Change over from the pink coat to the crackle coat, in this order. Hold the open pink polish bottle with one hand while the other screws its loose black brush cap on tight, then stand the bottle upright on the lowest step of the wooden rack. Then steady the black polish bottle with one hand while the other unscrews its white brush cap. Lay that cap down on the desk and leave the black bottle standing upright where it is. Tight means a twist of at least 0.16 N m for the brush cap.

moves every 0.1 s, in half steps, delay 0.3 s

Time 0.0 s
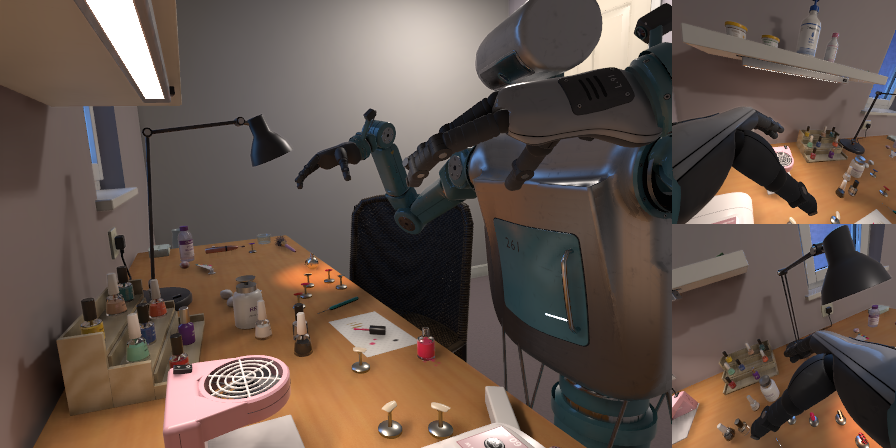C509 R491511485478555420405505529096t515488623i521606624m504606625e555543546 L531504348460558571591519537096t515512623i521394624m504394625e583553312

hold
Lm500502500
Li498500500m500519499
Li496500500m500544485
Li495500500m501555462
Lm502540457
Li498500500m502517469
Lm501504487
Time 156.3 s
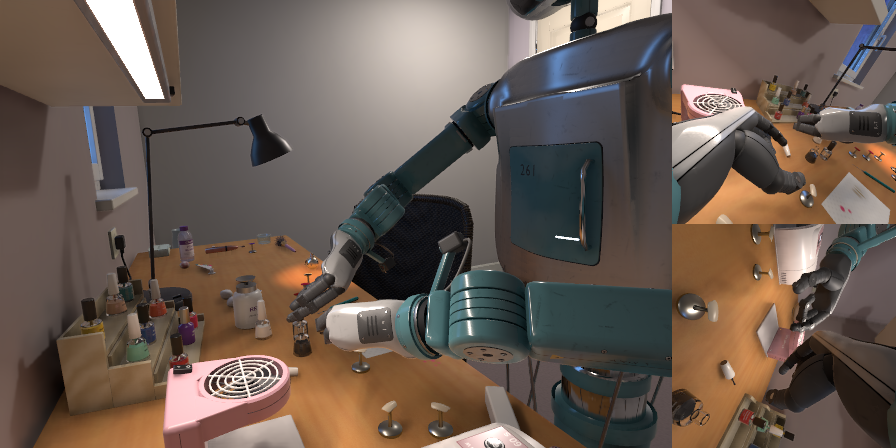C509 R482556400421561499501500400016t515525625i515569625m506544574e530523495 L502555381492547588600500509031t515485624i515422625m506456574e601533323

hold
hold
hold
hold
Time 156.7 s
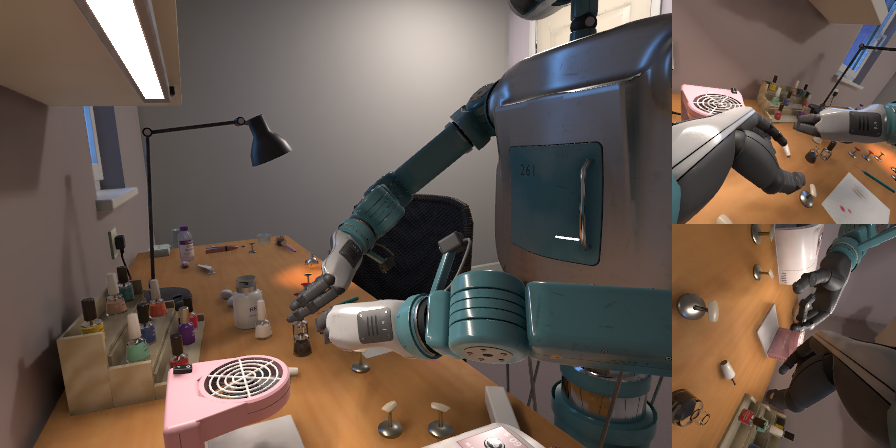C509 R482556400421561499501500400016t515525625i515569625m506544574e530523495 L502555381492547588600500509031t515485624i515422625m506456574e601533323

hold
hold
hold
hold
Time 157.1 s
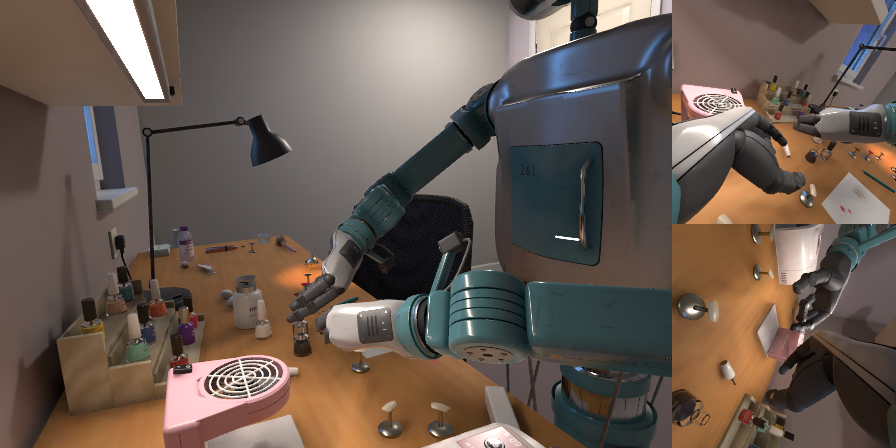C509 R482556400421561499501500400016t515525625i515569625m506544574e530523495 L502555381492547588600500509031t515485624i515422625m506456574e601533323

hold
hold
hold
hold
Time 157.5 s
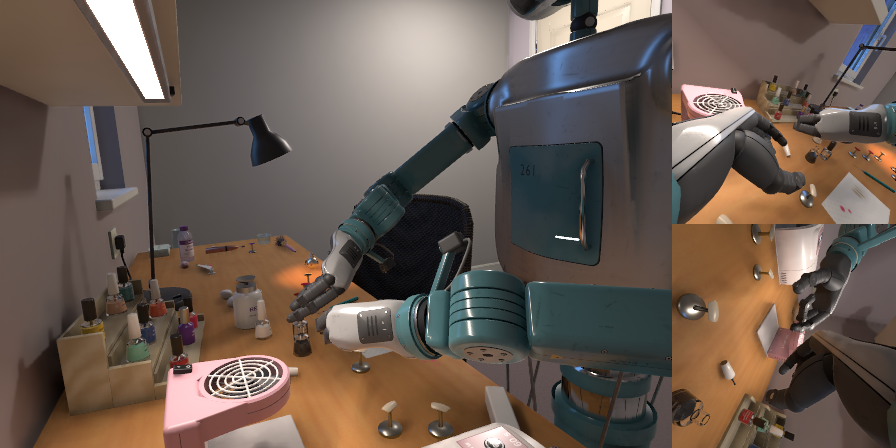C509 R482556400421561499501500400016t515525625i515569625m506544574e530523495 L502555381492547588600500509031t515485624i515422625m506456574e601533323

done
